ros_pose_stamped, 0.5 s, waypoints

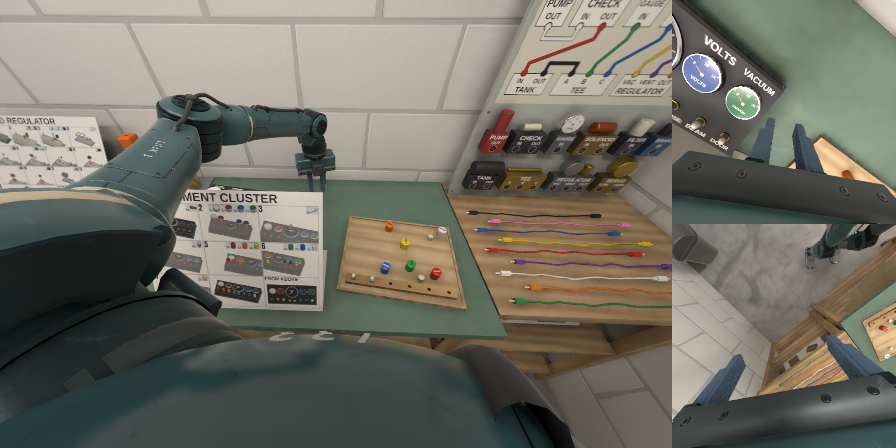R 313 -475 445, 0 0 -100, 0 100 0, 110. L 574 399 113, 0 0 -100, 73 -69 0, 25. Base. Head 31 47. Camera 98 41 581, 58 35 -73, 52 -86 0
right_pose: {position: {x: 0.3135, y: -0.4750, z: 0.4453}, orientation: {x: 0.000, y: 1.000, z: -0.001, w: 0.001}}
right_gripper: {position: 0.1100}
left_pose: {position: {x: 0.5742, y: 0.3987, z: 0.1133}, orientation: {x: -0.918, y: -0.397, z: 0.001, w: 0.001}}
left_gripper: {position: 0.0253}
base: {forward: 0.0000, left: 0.0000, turn_left: 0.000}
head: {pan: 0.541, tilt: 0.821}

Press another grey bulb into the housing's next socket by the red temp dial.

right_pose: {position: {x: 0.3135, y: -0.4749, z: 0.4454}, orientation: {x: 0.000, y: 1.000, z: -0.001, w: 0.001}}
left_pose: {position: {x: 0.5300, y: 0.2347, z: 0.1033}, orientation: {x: -0.918, y: -0.397, z: 0.000, w: -0.003}}
head: {pan: 0.540, tilt: 0.820}
